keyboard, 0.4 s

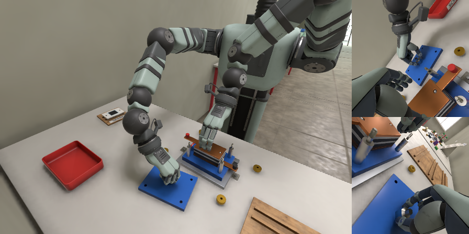R -13 431 322, 0 100 0, 81 0 -59, 6, tips 15 26 104, 19 52 105, 5 38 53, -8 36 47. L 115 353 423, 1 100 0, 60 0 80, 72, tips 13 3 105, 17 -81 106, 3 -82 105, -10 -82 102. Base. Camera 1239, 1 54 84, 100 -2 0

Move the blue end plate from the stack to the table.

R> r4 s1 z2 thumb -2 -11 3 index 2 14 5 L> a2 f35 e2 x7 thumb 0 -3 0 ring 0 1 0
